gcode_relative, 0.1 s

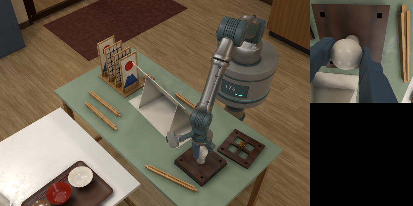R 649 -27 91, 0 0 -100, 80 -60 0, 53. Base. Camera 1639 244 1467, -63 -31 -71, -43 90 -1

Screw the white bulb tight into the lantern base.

G91 G1 X0.0 Y0.0 Z0.0 A0.0 B0.0 C0.0 S70.8
